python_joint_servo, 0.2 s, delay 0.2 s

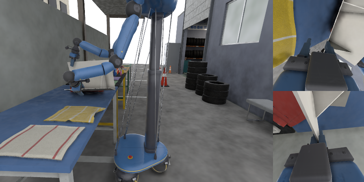R joints -18 29 85 -17 -98 -162, 646 -98 1098, 34 -19 -92, 11 98 -16, 8. L joints 24 15 65 47 -104 -21, 466 213 934, -5 -79 -61, 4 -61 79, 50. Torso joints 841. Base. Camera 85 1308 1232, -4 -97 -26, -100 3 3
right.servo_j([-0.314, 0.513, 1.480, -0.288, -1.707, -2.822])
right.gripper.move(0.008)
left.servo_j([0.412, 0.256, 1.135, 0.813, -1.823, -0.371])
left.gripper.move(0.050)
torso.move(0.841)
base.move(0.000, 0.000, 0.000)

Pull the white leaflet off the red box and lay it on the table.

right.servo_j([-0.310, 0.510, 1.485, -0.276, -1.708, -2.821])
right.gripper.move(0.000)
left.servo_j([0.342, 0.288, 1.024, 0.938, -1.811, -0.341])
